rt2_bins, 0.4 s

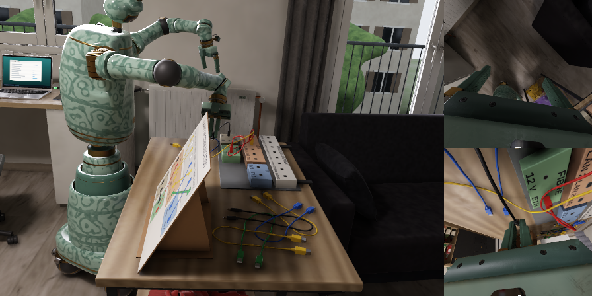R 515 -325 99, -9 -58 -81, 99 -16 0, 9. L 503 344 237, 20 15 -97, 57 -82 -1, 110. Base. Camera 477 -1718 582, 5 93 -36, 100 -3 6

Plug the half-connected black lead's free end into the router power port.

0 128 131 182 173 121 97 255 128 128 128 128 128 128 0 128 128 128
